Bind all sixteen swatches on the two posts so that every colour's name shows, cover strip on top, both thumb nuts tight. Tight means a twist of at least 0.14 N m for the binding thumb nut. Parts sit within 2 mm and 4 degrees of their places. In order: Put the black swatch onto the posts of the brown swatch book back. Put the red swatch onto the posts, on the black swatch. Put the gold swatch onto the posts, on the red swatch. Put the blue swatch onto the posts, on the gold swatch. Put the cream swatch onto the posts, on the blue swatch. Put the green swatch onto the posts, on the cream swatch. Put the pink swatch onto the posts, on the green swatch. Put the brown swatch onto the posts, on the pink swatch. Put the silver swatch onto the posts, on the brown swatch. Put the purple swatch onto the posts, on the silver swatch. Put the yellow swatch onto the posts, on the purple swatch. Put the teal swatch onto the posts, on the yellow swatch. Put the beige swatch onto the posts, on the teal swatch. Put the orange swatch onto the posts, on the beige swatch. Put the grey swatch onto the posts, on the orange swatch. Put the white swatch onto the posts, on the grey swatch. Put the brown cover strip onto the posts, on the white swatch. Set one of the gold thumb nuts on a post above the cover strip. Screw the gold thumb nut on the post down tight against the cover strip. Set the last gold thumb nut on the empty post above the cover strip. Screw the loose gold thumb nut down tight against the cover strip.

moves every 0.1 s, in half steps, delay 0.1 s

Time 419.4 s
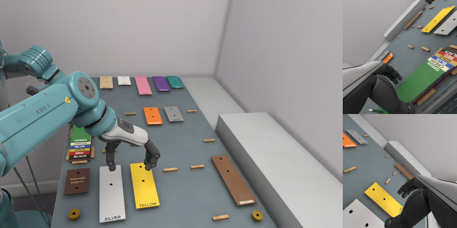C532 R484600355500600500597500525065t515507624i521587625m504587625e440542278 L435613417500600502403501475065t515493625i521413625m504413626e352585449

L519434544e541496522
L532442571m500500499
L540464589497500501500
L543486599
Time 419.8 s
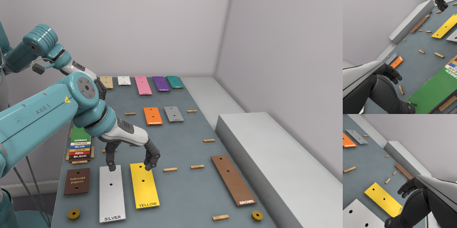C532 R484600355500600500597500525065t515507624i521587625m504587625e440542278 L439599426500600502403501475065t515493625i521413625m504413626e360585453

L546496602
L546500602
L546500602
L546500602
